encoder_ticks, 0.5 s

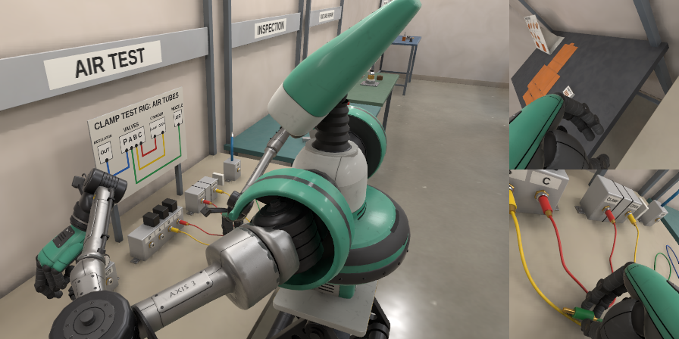R joints 88 49 -129 121 -144 84 -39, 372 -241 28, 1 0 -100, 63 -77 0, 6, tips 14 34 124, 24 56 126, 6 54 125, -10 40 61, -21 40 55. L joints 70 63 -65 119 49 -115 109, 441 314 253, 0 0 -100, -40 -92 0, 24, tips 15 -27 124, 24 -66 125, 6 -66 125, -10 -41 66, -21 -39 60. Torso joints 370. Base. Camera -136 691 798, 37 -82 -44, -91 -41 1
3052,2610,576,3425,409,3001,1604,6,14,34,124,24,56,126,6,54,125,-10,40,61,-21,40,55,2843,2759,1306,3397,2606,736,3291,24,15,-27,124,24,-66,125,6,-66,125,-10,-41,66,-21,-39,60,370,0,0,2048

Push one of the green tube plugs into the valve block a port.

3019,2443,762,3268,706,3194,1796,0,16,48,120,22,47,123,6,48,122,-10,41,57,-21,40,52,2843,2759,1306,3397,2606,737,3291,24,15,-26,125,24,-67,125,6,-66,125,-10,-41,66,-21,-39,60,370,0,0,2048
